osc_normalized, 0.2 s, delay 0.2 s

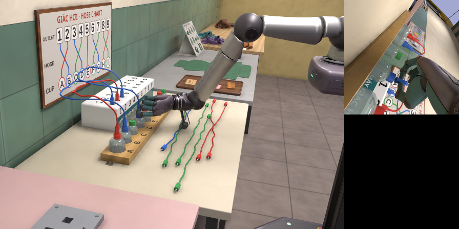R 766 159 103, 100 -1 -5, 1 100 3, 2, tips 18 34 107, 22 56 108, 6 45 62, -10 43 55, -22 42 50. Base. Camera 369 1385 566, 19 -92 -35, -97 -23 6

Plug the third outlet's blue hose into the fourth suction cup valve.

[0.000, -0.006, -0.018, 0.000, 0.000, 0.000, 1.00, 0.006, 0.026, -0.019, 0.005, -0.005, -0.013, 0.000, 0.000, 0.000, 0.000, 0.000, 0.000, 0.000, 0.000, 0.000, 0.000, 0.000, 0.000]
